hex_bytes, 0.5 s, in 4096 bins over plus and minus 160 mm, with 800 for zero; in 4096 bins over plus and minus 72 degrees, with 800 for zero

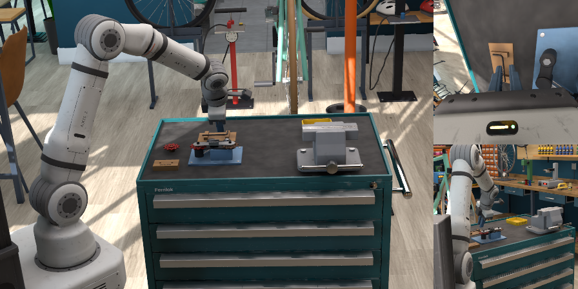R -38 796 1986, 4 87 49, -6 50 -87, 12. Base. Camera 856, -2 40 92, 100 6 0

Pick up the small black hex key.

7D77B19FB800800800E9D800800800
